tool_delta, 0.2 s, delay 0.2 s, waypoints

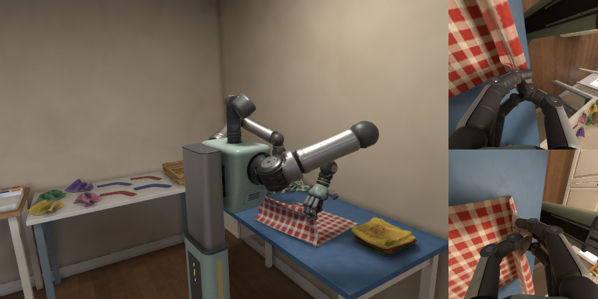R 372 589 1252, -39 89 -24, -73 -45 -51, 0, tips 0 -2 140, 23 -3 141, 0 15 148, -23 2 144. L 189 567 1524, -42 87 -25, -86 -47 -20, 0, tips 0 -2 141, 23 7 141, 0 -14 149, -23 5 142. Base. Camera 1559, -1 21 98, 100 5 0

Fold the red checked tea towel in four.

R500462499498500500500t500513493i500499500m500482492r500495497 L486459498501500499500t500487492i500500500m500521491r500502499 B500499500
